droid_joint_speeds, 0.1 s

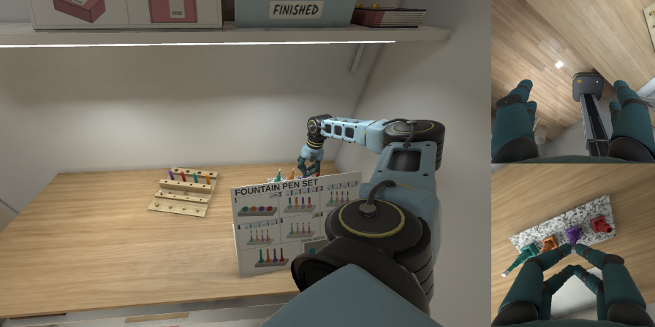R joints 61 93 -85 69 -80 68 -53, 332 -662 125, 0 -1 -100, -89 -46 0, 0, tips 19 -8 130, 19 9 131, -19 6 130, -19 -4 130. L joints 116 42 -100 86 -71 99 -47, 509 213 386, 0 0 -100, 0 -100 0, 112, tips 19 66 131, 19 -66 131, -19 -66 131, -19 66 131. Torso joints 771. Base. Head -46 41. Camera 112 -61 679, 52 -54 -66, -72 -70 0

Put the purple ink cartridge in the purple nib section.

[0.00, 0.00, 0.01, -0.01, 0.00, 0.01, 0.00, 1.00, 0.000, 0.000, 0.000, 0.000, 0.000, 0.000, 0.000, 0.000, 0.000, 0.000, 0.000, 0.000, 0.00, 0.01, 0.00, 0.01, 0.00, 0.00, 0.00, 0.00, 0.000, 0.000, 0.000, 0.000, 0.000, 0.000, 0.000, 0.000, 0.000, 0.000, 0.000, 0.000, 0.001, 0.000, 0.000, 0.00, 0.00, 0.00]
